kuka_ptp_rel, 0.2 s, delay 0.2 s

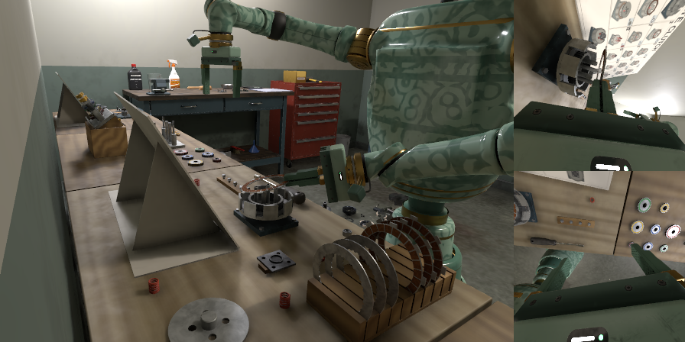R joints 124 58 -113 92 -112 109 -25, 501 -367 261, 0 0 -100, 36 -93 1, 110. L joints 75 33 -110 111 -20 -49 29, 499 -15 104, 70 -67 -25, 18 -18 97, 2. Torso joints 330. Base. Camera 907 526 342, -49 -82 -31, -86 51 2

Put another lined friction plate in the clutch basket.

R: PTP_REL {A1 -0.03, A2 -0.04, A3 0.00, A4 -0.07, A5 0.01, A6 -0.02, A7 -0.02}
L: PTP_REL {A1 -1.17, A2 -0.41, A3 0.21, A4 -1.52, A5 -1.73, A6 0.67, A7 0.71}
L: GRIP(0.0)
